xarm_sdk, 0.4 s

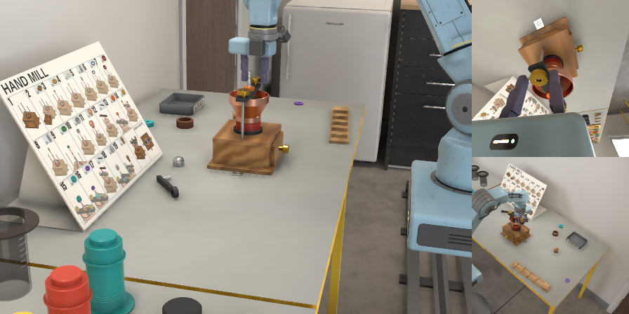R 544 -56 947, 0 0 -100, -99 16 0, 37. Base. Camera 230 1432 1312, 23 -91 -35, -97 -25 2
arm.set_servo_cartesian([543.9, -56.5, 947.3, 179.9, 0.0, -99.0])
arm.set_gripper_position(434)
base.move(0.0, 0.0, 0.0)

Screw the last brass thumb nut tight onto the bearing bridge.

arm.set_servo_cartesian([548.7, -64.9, 947.5, 179.7, 0.5, -67.2])
arm.set_gripper_position(234)
base.move(0.0, -0.2, 0.0)
